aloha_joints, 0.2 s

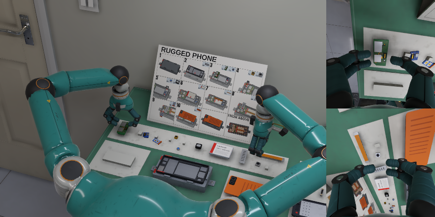R joints 120 75 -76 99 103 -93 -118, 533 -238 88, 0 0 -100, -98 19 0, 21, tips 0 -20 130, 12 18 131, -12 18 131. L joints 132 77 -107 93 -72 75 -46, 560 289 30, 1 1 -100, 8 -100 -1, 39, tips 0 28 130, 12 -27 131, -12 -27 131. Torso joints 350. Base. Camera -754 -376 1331, 72 27 -64, 34 -94 -2
[2.311, 1.338, -1.862, 1.632, -1.258, 1.315, -0.811, 0.31, 0.000, 0.028, 0.130, 0.012, -0.027, 0.131, -0.012, -0.027, 0.131, 2.093, 1.316, -1.331, 1.730, 1.794, -1.627, -2.056, 0.17, 0.000, -0.020, 0.130, 0.012, 0.018, 0.131, -0.012, 0.018, 0.131, 0.350, 0.000, 0.000, 0.000]

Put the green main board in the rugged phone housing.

[2.297, 1.336, -1.863, 1.635, -1.266, 1.301, -0.809, 0.30, 0.000, 0.029, 0.130, 0.012, -0.027, 0.131, -0.012, -0.027, 0.131, 2.093, 1.316, -1.331, 1.730, 1.794, -1.627, -2.057, 0.17, 0.000, -0.019, 0.130, 0.012, 0.019, 0.131, -0.012, 0.019, 0.131, 0.350, 0.000, 0.000, 0.000]
